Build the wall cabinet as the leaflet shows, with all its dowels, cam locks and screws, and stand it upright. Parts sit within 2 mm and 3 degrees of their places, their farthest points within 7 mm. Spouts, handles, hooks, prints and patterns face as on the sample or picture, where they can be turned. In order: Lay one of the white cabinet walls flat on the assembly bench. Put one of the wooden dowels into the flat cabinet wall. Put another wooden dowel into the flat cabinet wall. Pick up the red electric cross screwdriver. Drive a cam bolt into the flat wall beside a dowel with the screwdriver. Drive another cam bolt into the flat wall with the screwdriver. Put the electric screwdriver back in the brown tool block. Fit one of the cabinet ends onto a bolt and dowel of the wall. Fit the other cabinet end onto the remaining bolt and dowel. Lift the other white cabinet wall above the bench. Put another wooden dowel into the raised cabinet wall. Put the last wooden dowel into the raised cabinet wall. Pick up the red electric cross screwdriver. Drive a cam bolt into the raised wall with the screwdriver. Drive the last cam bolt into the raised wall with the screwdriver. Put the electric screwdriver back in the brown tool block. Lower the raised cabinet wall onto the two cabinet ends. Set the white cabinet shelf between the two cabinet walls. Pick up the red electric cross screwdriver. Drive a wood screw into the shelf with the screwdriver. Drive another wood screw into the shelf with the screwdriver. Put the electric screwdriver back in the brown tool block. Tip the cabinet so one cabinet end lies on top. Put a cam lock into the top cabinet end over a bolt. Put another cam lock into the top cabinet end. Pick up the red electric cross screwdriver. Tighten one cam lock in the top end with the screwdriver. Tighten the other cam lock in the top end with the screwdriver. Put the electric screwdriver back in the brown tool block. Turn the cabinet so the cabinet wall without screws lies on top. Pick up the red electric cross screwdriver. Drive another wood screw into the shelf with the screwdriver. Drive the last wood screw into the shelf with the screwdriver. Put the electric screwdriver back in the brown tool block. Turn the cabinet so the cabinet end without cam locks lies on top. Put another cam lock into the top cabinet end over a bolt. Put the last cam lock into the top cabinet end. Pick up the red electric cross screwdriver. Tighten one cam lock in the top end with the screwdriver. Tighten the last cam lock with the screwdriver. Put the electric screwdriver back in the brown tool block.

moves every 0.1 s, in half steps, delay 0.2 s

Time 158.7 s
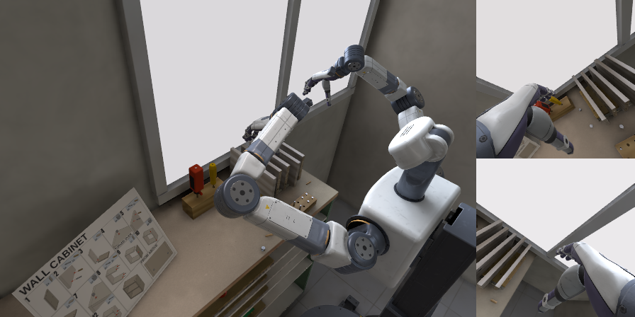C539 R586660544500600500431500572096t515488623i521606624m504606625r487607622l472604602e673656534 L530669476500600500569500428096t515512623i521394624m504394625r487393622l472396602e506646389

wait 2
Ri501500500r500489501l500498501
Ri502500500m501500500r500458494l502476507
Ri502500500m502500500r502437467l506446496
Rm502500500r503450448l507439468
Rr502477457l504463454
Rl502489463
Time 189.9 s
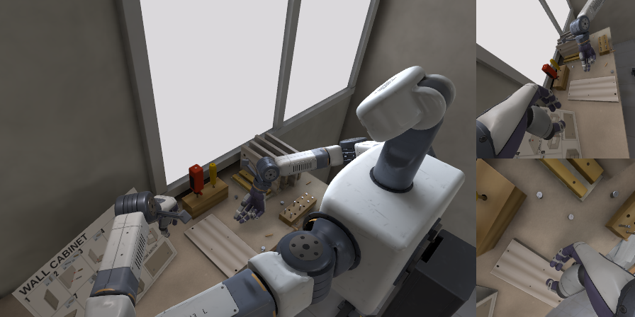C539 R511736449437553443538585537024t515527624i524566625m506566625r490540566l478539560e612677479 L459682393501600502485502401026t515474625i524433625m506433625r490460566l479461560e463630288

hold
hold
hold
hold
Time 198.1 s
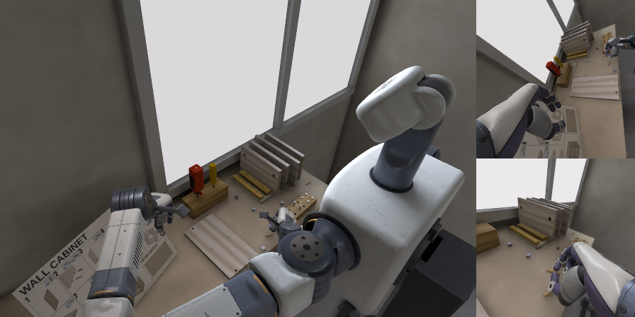C539 R541741448466586538545479587000t518536606i519554608m507545565r490542558l478541552e628712418 L458678392500600500489500401026t515474625i524433625m506433625r490460566l479461560e463630287

R461500494520472478500
R462502495522472479500
R464502494522470476500e475496529
R462500492522470476500
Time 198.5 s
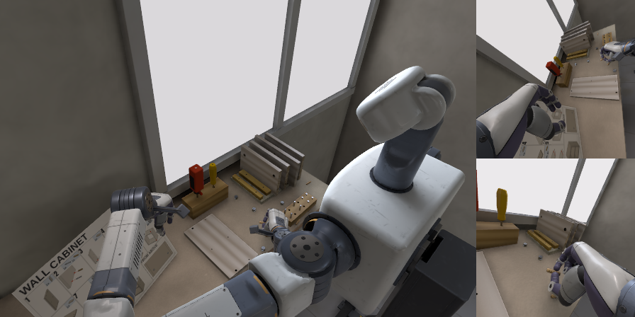C539 R533741447472585545523460589000t518536606i519554607m507544567r490542560l479540554e622712422 L458678392500600500489500401026t515474625i524433625m506433625r490460566l479461560e463630287

R461500494522472476500
R462500492520472478500
R462502492520472478500
R464502494522472476500
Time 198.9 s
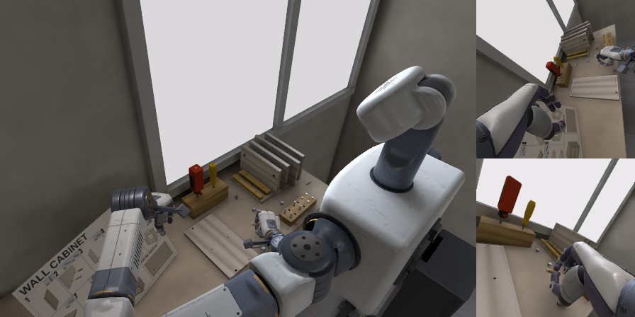C539 R526741446475581553498445584000t518536606i519554607m507544568r490542560l479540554e617712427 L458678392500600500489500401026t515474625i524433625m506433625r490460566l479461560e463630287

R464502494522472476500
R464500491521470475500
R467500488519470476500
R472502485520472478500e483490527
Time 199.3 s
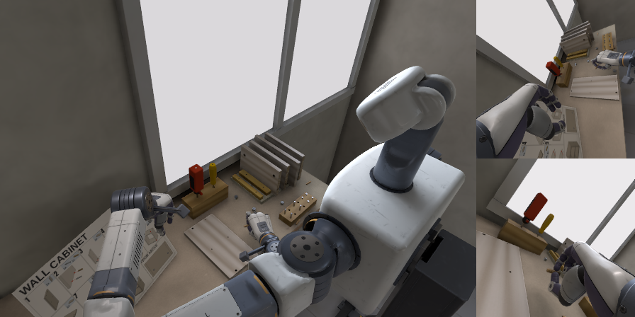C539 R519741445478577560474436572000t518536606i519554607m507544568r490542560l479540554e613711431 L458678392500600500489500401026t515474625i524433625m506433625r490460566l479461560e463630287

R478502480520472478500
R482502476522472476500
R488502471522472476500
R493502464520470478500
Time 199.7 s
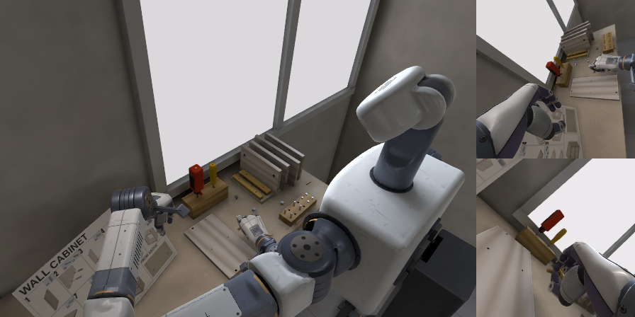C539 R513741442477572566450433555000t518536606i519554607m507544568r490542560l479540554e609709435 L458678392500600500489500401026t515474625i524433625m506433625r490460566l479461560e463630287

R495502463520470478500
R495502463522472476500
R496502461522472476500
R496502461521472475500
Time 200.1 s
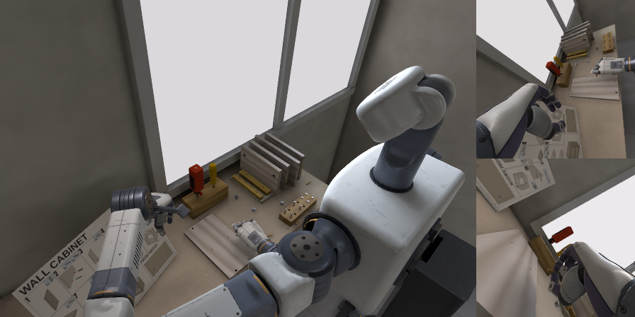C539 R511742436474565572431436534000t518536606i519554607m507544568r490542560l479540554e609708438 L458678392500600500489500401026t515474625i524433625m506433625r490460566l479461560e463630287

R496502461519472476500
R496500464520472478500e493490519
R498502463520470478500e491490520
R498502463522470476500e490490519
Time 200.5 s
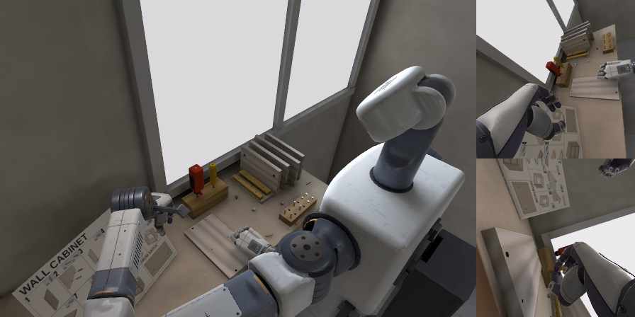C539 R510742428471559576417446510000t518536606i519554607m507544568r490542560l479540554e609707440 L458678392500600500489500401026t515474625i524433625m506433625r490460566l479461560e463630287

R495502463521472475500
R495502463521472475500
R495500463520472478500
R498502463520472478500
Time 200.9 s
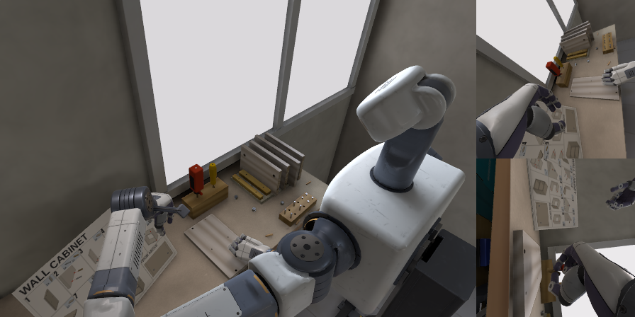C539 R509742421465552577409460486000t518536606i519554607m507544568r490542560l479540554e607705444 L458678392500600500489500401026t515474625i524433625m506433625r490460566l479461560e463630287

R498502463522472476500
R498500463521472475500
R496502464521472475500e476488515
R496506464520472478500e473488515
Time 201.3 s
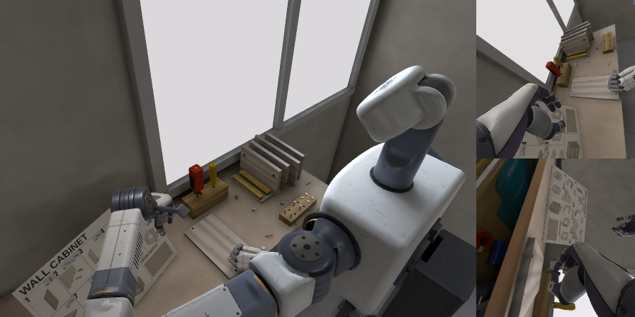C539 R508742414458547577409478464000t518536606i519554607m507544568r490542560l479540554e605704446 L458678392500600500489500401026t515474625i524433625m506433625r490460566l479461560e463630287

R497522474514478483500
R498538486508488491500
R501532494503494495500
hold
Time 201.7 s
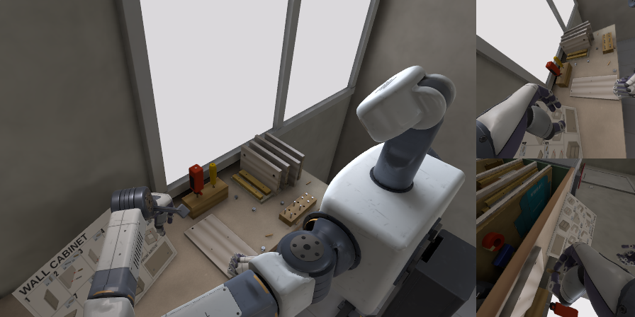C539 R507743407451544575416497446000t518536606i519554607m507544568r490542560l479540554e600702448 L458678392500600500489500401026t515474625i524433625m506433625r490460566l479461560e463630287

hold
hold
R500506500
R500512500
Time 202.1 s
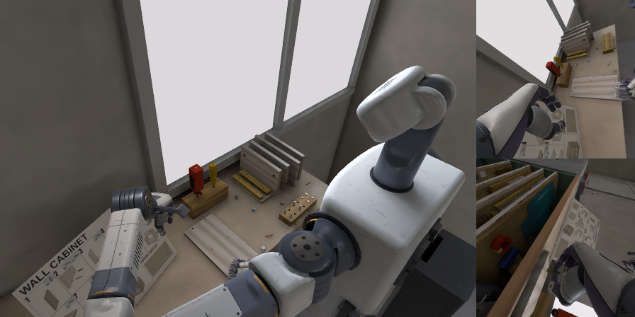C539 R507747406450544575417500444000t518536606i519554607m507544568r490542560l479540554e600703447 L458678392500600500489500401026t515474625i524433625m506433625r490460566l479461560e463630287

R500512500
R500508500
hold
hold
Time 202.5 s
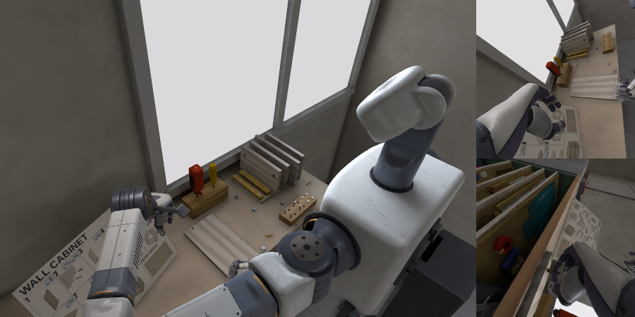C539 R507749406450544575417500444000t518536606i519554607m507544568r490542560l479540554e600703447 L458678392500600500489500401026t515474625i524433625m506433625r490460566l479461560e463630287

hold
R499500498
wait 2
R498502501
hold
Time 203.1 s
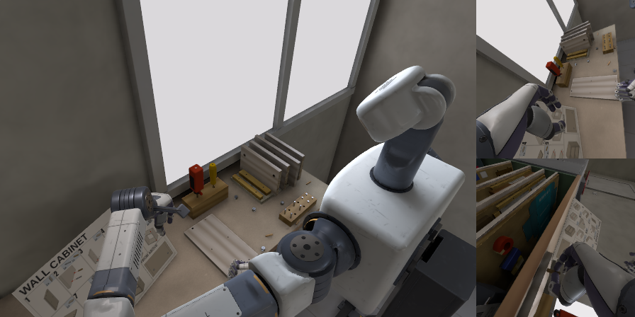C539 R507749406450544575417500444000t518536606i519554607m507544568r490542560l479540554e600703446 L458678392500600500489500401026t515474625i524433625m506433625r490460566l479461560e463630287

R500502500
hold
R500502500
hold
R500502500
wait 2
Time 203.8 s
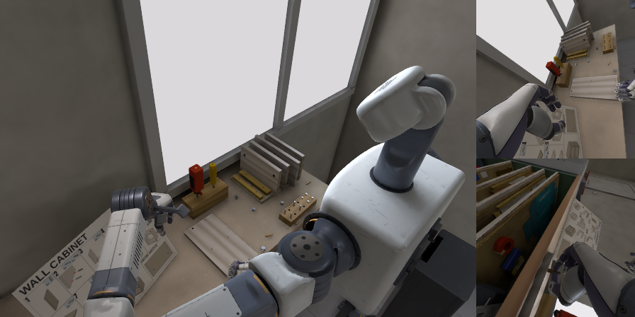C539 R507750406450544575417500444000t518536606i519554607m507544568r490542560l479540554e600703446 L458678392500600500489500401026t515474625i524433625m506433625r490460566l479461560e463630287

hold
R500502500
R500504500
hold
R500506500
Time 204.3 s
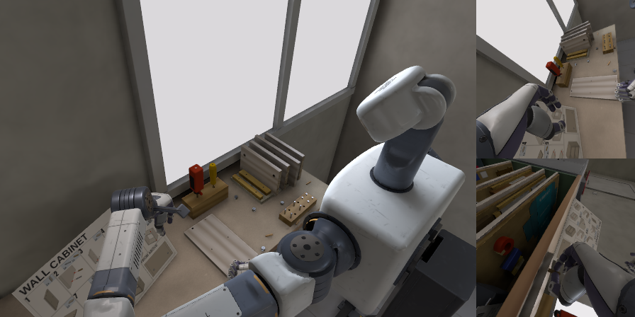C539 R507750406450544575417500444000t518536606i519554607m507544568r490542560l479540554e600703446 L458678392500600500489500401026t515474625i524433625m506433625r490460566l479461560e463630287

hold
Rt499502499i500497499
Rt500503499i501496499m500500499r500500499
Ri501496498m500500498l500500499
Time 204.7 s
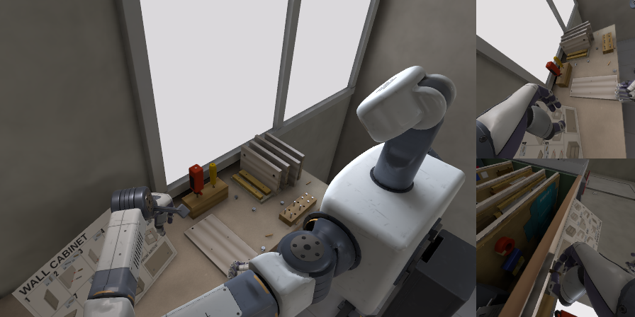C539 R507751406450544575417500444000t517536606i519554608m507544567r490542560l479540554e600703446 L458678392500600500489500401026t515474625i524433625m506433625r490460566l479461560e463630287

R500500503t500502499i501497499
Rt500501499i500499499m499500500
Rt500500499i499500500m500500501r500500501l500500501
Rt500498500i499502500
Rt500495502i499504500
Rt500496501i499504500
Rt500499500i499505500m500500502r500500501l501500501
Rm500499503r500500502l501499502
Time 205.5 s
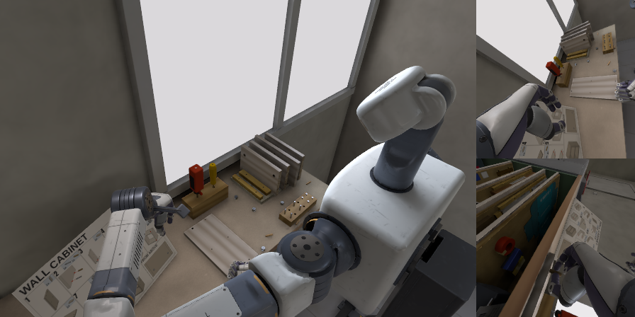C539 R507751406450544575417500444001t517534606i519556608m507544567r490541560l478540554e600703446 L458678392500600500489500401026t515474625i524433625m506433625r490460566l479461560e463630287

Rt501501500m500499504l501499503
Ri500501500m500499504r500500502l500499503
Rr500500502
Rm500500502r500500502l500500502
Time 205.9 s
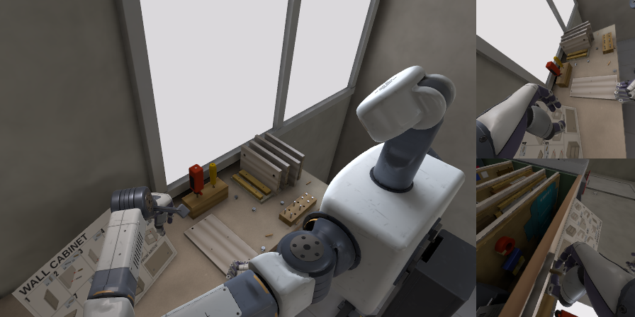C539 R507751406450544575417500444004t517533606i518561608m507543570r490541562l479539556e600703446 L458678392500600500489500401026t515474625i524433625m506433625r490460566l479461560e463630287

Rm499501502r500500502
hold
R500498500499500498500r500499501
R498484501488500492500m500500501r500499501
R497472503476502484500e497484528
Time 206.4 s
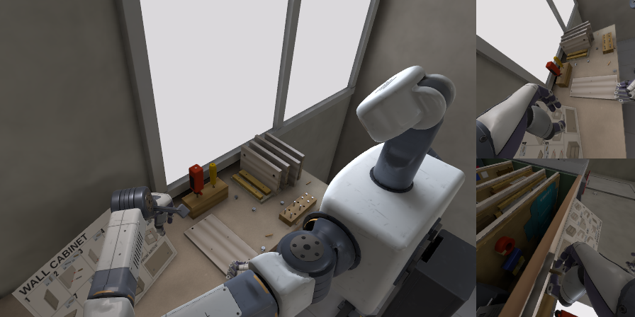C539 R507751406450544575417500444005t518533607i518561608m506544573r490541565l478539559e600703446 L458678392500600500489500401026t515474625i524433625m506433625r490460566l479461560e463630287

R498468504468500480500e495480535
R500476503466500478500
R498486504466500478500
R497494503468500477500
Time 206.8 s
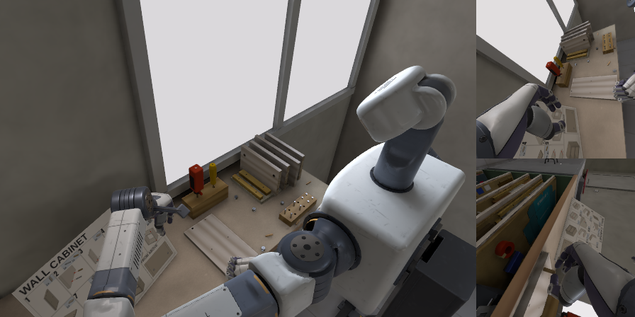C539 R507747406455558568417500445005t518533607i518561608m506543574r490540566l479539559e600701450 L458678392500600500489500401026t515474625i524433625m506433625r490460566l479461560e463630287

R498498504468500477500
R498498504465500477500
R497498505465500477500
R497498505468500480500e487472531
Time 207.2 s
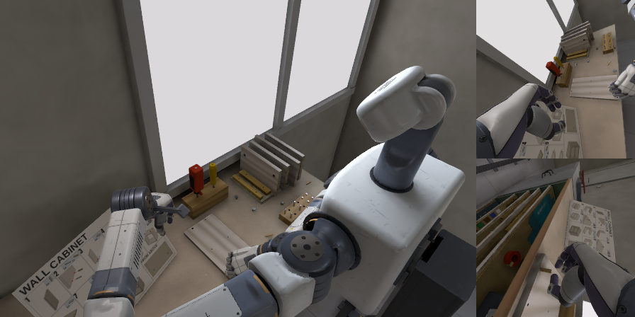C539 R507746406465577553417500444005t518533607i518561608m506543574r490540566l479539559e599697455 L458678392500600500489500401026t515474625i524433625m506433625r490460566l479461560e463630287

R498500504478500487500
hold
R502500499
hold
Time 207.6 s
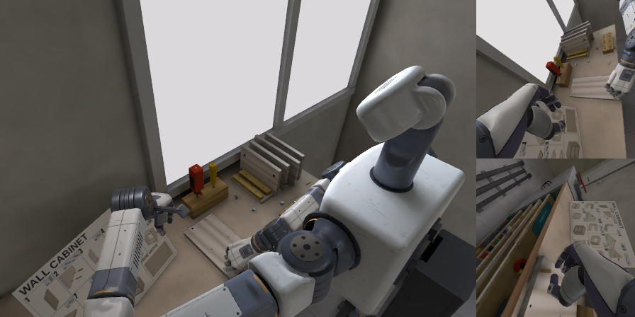C539 R507746407476590536417500444005t518533607i518561608m506543574r490540566l479539559e597693461 L458678392500600500489500401026t515474625i524433625m506433625r490460566l479461560e463630287

hold
Rt500505500i501495500
R500502500
Ri500495500
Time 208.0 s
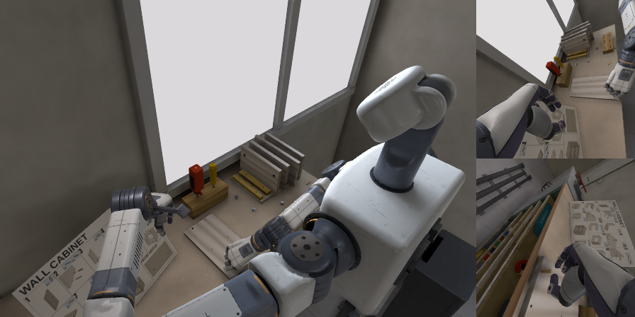C539 R507746406476591535417500444005t518533607i518561608m506543574r490540566l479539559e597693461 L458678392500600500489500401026t515474625i524433625m506433625r490460566l479461560e463630287

Ri500495500
Ri500495500
Rt500501500i501495500
Rt500503500
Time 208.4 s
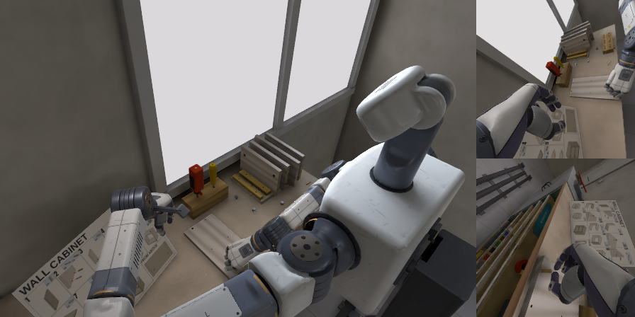C539 R507747407476591535417500444000t518538607i519556608m506543574r490540566l479539559e597693461 L458678392500600500489500401026t515474625i524433625m506433625r490460566l479461560e463630287

Rt500504500i500498499
Rt500505500
R500502500t500501498i500497498m500500499
Rt501501498m500500497r500500498l500500498
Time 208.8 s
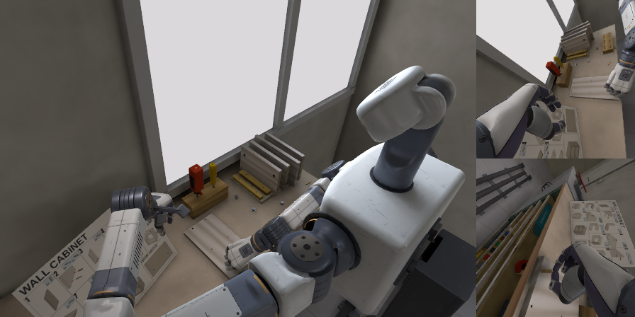C539 R507747406476591535417500444000t518539607i519552609m506543574r490540566l479539559e597693461 L458678392500600500489500401026t515474625i524433625m506433625r490460566l479461560e463630287

Rr500500497
Rt500502499m500500497r500500497l501500497
Rm500500497r500500497l501501498
Rr500501498
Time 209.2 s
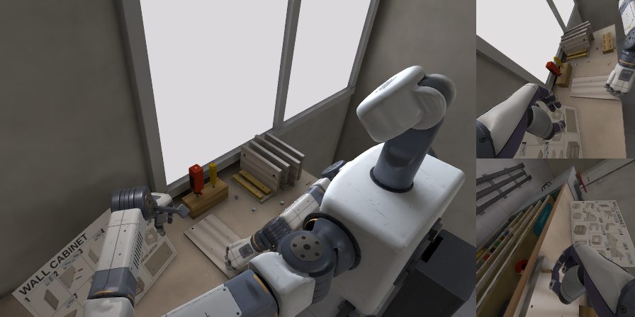C539 R507747406476591535417500444000t518539606i519551608m506544572r490540564l478539558e597693461 L458678392500600500489500401026t515474625i524433625m506433625r490460566l479461560e463630287

Rm500500498l500501499
R500504500
R500510500r500500499
R500512500
R500514500
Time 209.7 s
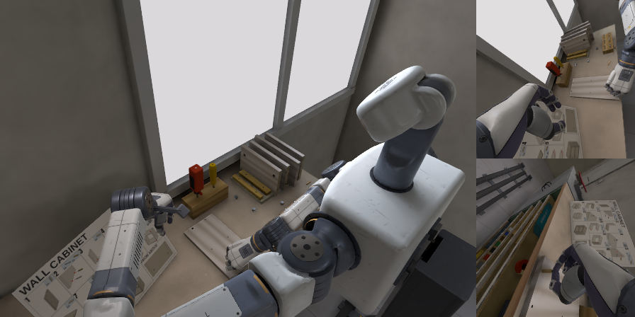C539 R507747406476591535417500444000t517540606i519551608m506544568r490541561l479540555e597693461 L458678392500600500489500401026t515474625i524433625m506433625r490460566l479461560e463630287

R500516500t501505498i501496498
R502518499t502511495i502491495
R503520500t503516491i503487492m500501498r500501498l500500498
R503522500m500500497r500501497
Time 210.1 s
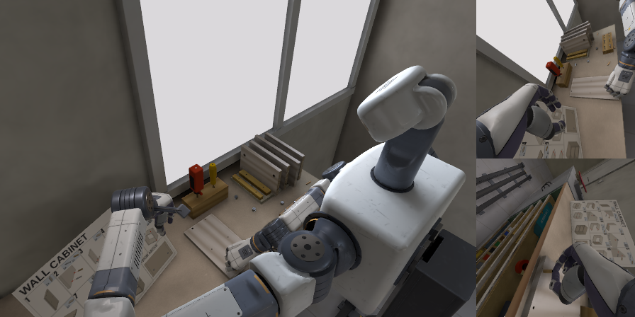C539 R507748407476590535417499444000t517540606i520550607m506544568r490541561l479540555e597693460 L458678392500600500489500401026t515474625i524433625m506433625r490460566l479461560e463630287

Rt502515491m500500497l500501498
Rm500500497r500501498l500501498
R503518500r499501498
Rm500501498l500501498
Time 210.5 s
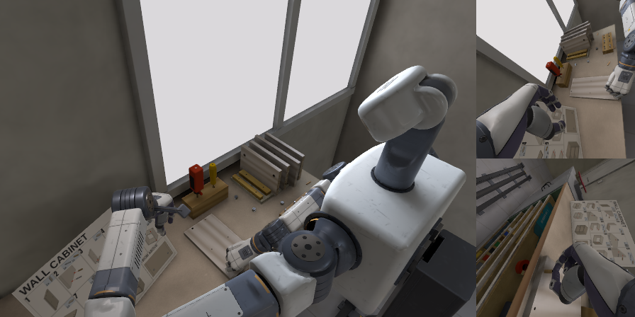C539 R507749406475591535417499444000t517540605i520550606m506544565r490542558l478541553e598693460 L458678392500600500489500401026t515474625i524433625m506433625r490460566l479461560e463630287

hold
R503520500
R503524500
R503526500i503487492
R503528500
R503528500
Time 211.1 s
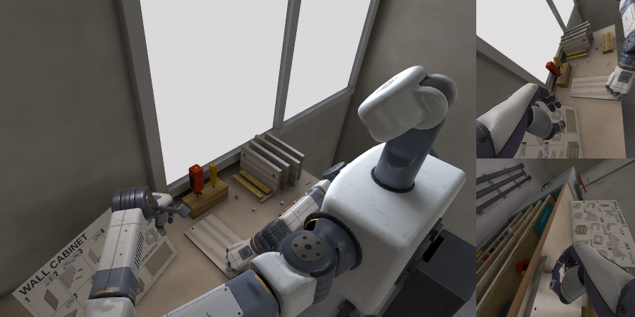C539 R507750407475591535417499444000t517540605i520550606m506545563r489543556l478542551e598694460 L458678392500600500489500401026t515474625i524433625m506433625r490460566l479461560e463630287

hold
hold
R506496501502500496500t502512494i502490494m500500501l500499501
R508466504503496495500t501500499i500503499m500501503r500500503l501498502
R512458511508484494500t499486501i497518501m500499505r501497505l501499505
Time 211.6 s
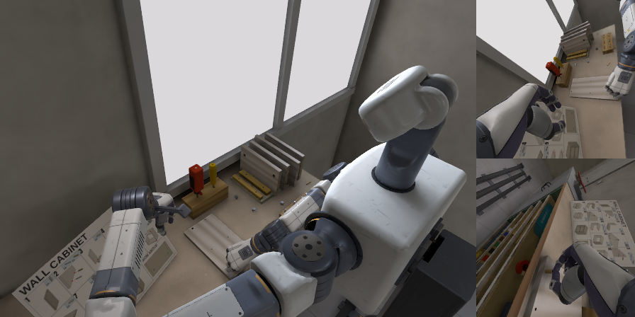C539 R507750407475591534417498444000t517540605i520550606m506545563r489543556l478542551e598694460 L458678392500600500489500401026t515474625i524433625m506433625r490460566l479461560e463630287

R523470518509470490500t499480501i497523501m500498509r500498505l501499505
R532492523513464487500l500499503
R532500526511462485500i499509500m500500506r500500502l500500502
R529504525511462485500t500497500r500500502l500500502e480440545
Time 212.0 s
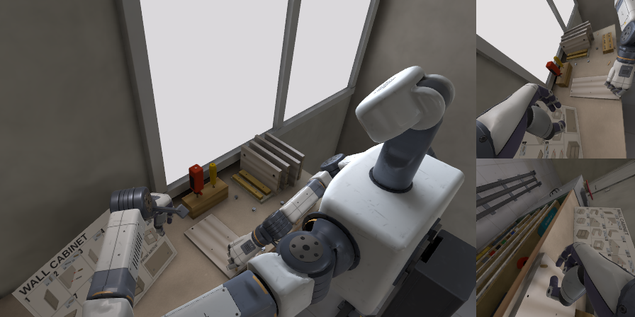C539 R510744409476590536425506434016t517525606i517569607m506543570r490540561l478540556e597689465 L458678392500600500489500401026t515474625i524433625m506433625r490460566l479461560e463630287

R526504522511462485500r500500502
R528504521513462484500r500500502
R529504523511462485500r500500502l501500501
R530504524511462485500r500500502
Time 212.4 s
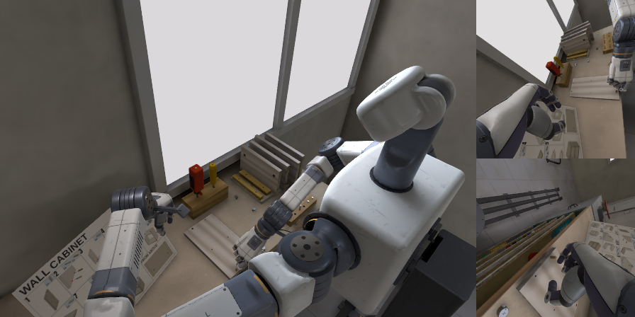C539 R516745413475589537446519418024t517520606i516574607m506544574r490540564l478540558e594677474 L458678392500600500489500401026t515474625i524433625m506433625r490460566l479461560e463630287

R530504524511462485500
R530504524513462484500l500499501
R528504524511462485500
R528504524511462485500
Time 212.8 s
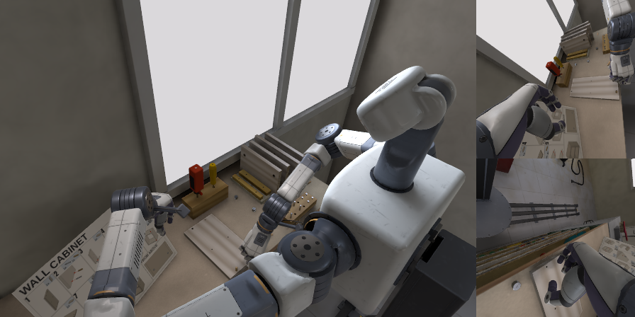C539 R522745418474589538471530409024t517520606i516574607m506544574r490540566l479540559e590667480 L458678392500600500489500401026t515474625i524433625m506433625r490460566l479461560e463630287

R529504523511462485500
R529504523513462484500
R530504524513462484500
R529504525513462484500
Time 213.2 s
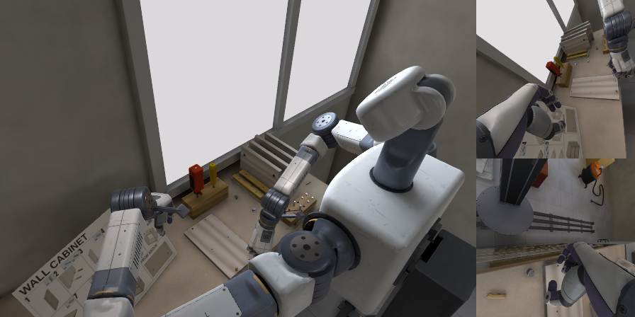C539 R528746423472588538498539408024t517520606i516574607m506544574r490540566l478539560e586658482 L458678392500600500489500401026t515474625i524433625m506433625r490460566l479461560e463630287

R528504524511462485500
R528504524511462485500
R530504524511462485500
R529504523511464485500
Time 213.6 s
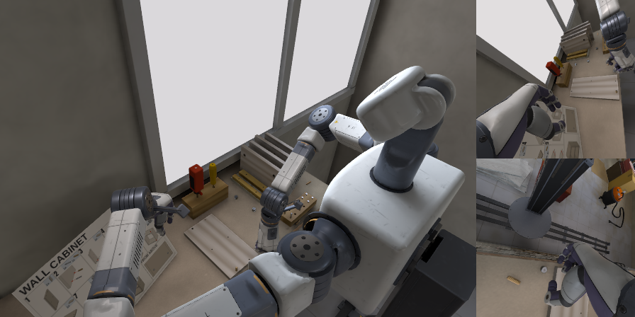C539 R533747427471588538526545415024t517520606i516574607m506544574r490540566l478539560e582651483 L458678392500600500489500401026t515474625i524433625m506433625r490460566l479461560e463630287

R529504523511464485500e476476494
R529504523511462485500e481486493
R530504524513462484500e499504498
R529504523513462484500e503508500
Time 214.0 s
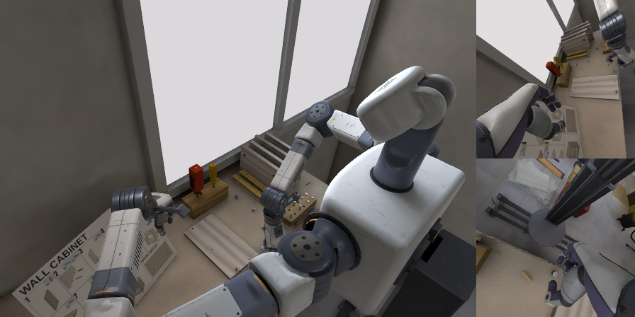C539 R539747432470588537551548428024t517520606i516574607m506544574r490540566l478539560e578647483 L458678392500600500489500401026t515474625i524433625m506433625r490460566l479461560e463630287

R530504524513462487500e504512499
R528504524513462487500e504512499
R530506524511462485500e502508499
R528504524513462484500e504514499
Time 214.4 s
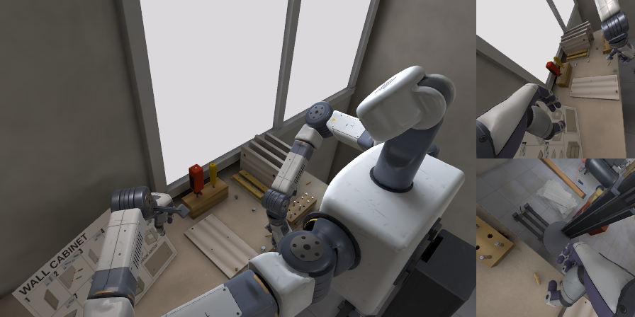C539 R545748437469588536572547449024t517520606i516574607m506544574r490540566l478539560e578647482 L458678392500600500489500401026t515474625i524433625m506433625r490460566l479461560e463630287

R529504523513462484500e507516499
R529504523513464487500e516524500
R530504524513464487500e514518501
R530504524513462487500e517522502
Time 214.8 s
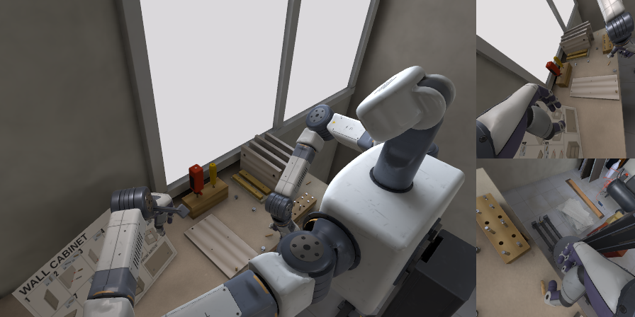C539 R551749441468588535587542473024t517520606i516574607m506544574r490540566l478539560e579650482 L458678392500600500489500401026t515474625i524433625m506433625r490460566l479461560e463630287

R529504523511462485500e513520500
R528504524511462485500e520522502
R529504523513462484500e527530501
R530502524514464486500e527526501
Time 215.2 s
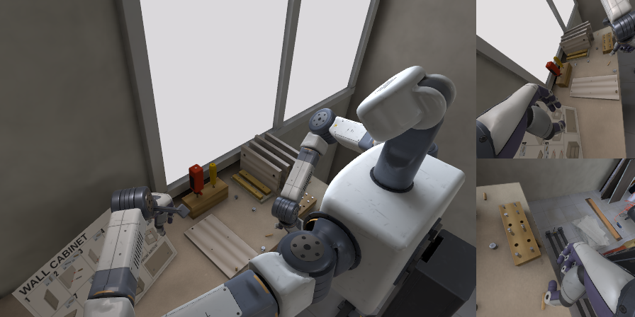C539 R556750446467588533594535500024t517520606i516574607m506544574r490540566l478539560e583654483 L458678392500600500489500401026t515474625i524433625m506433625r490460566l479461560e463630287

R530504524513464487500e516516500
R529504525513462487500e517514502
R529504523513462487500e517512502
R529504523511462485500e508504501
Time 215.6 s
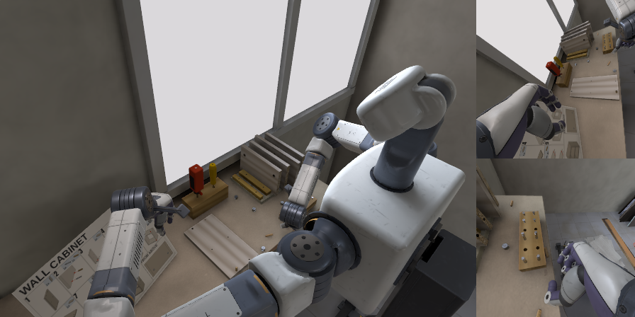C539 R562750451467589532593525526024t517520606i516574607m506544574r490540566l478539560e587658483 L458678392500600500489500401026t515474625i524433625m506433625r490460566l479461560e463629287

R528504524513462487500e510504502
R528504524514462486500e517508504
R529502523511462485500e514506501
R529502523511464485500
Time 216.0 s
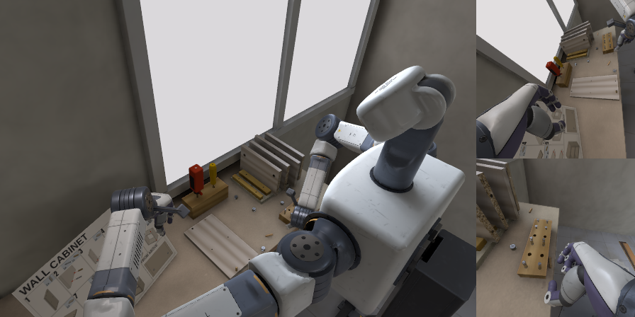C539 R568751455467589531585513552024t517520606i516574607m506544574r490540566l478539560e590659483 L458678392500600500489500401026t515474625i524433625m506433625r490460566l479461560e463630287

R528504521511466488500
R517502514508478491500
R506500508505490496500
hold
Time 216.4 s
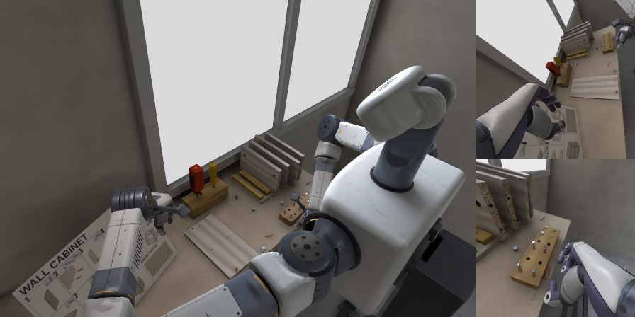C539 R574752460468590530570501571024t517520606i516574607m506544574r490540566l478539560e591659484 L458678392500600500489500401026t515474625i524433625m506433625r490460566l479461560e463630287

hold
hold
R491516508e510512499
R480530514e519522497
R482532515e517522496
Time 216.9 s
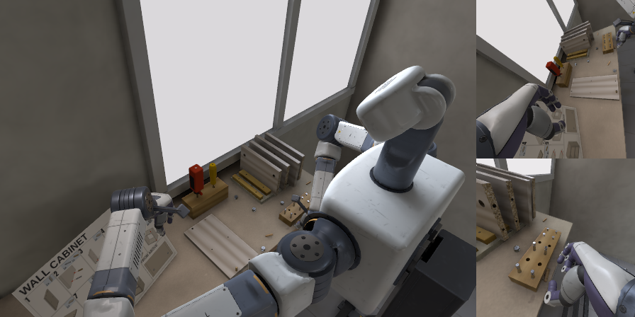C539 R574752460468590530569500573024t517520606i516574607m506544574r490540566l478539560e591659484 L458678392500600500489500401026t515474625i524433625m506433625r490460566l479461560e463630287

R489524509
R495518504
R496516501
hold
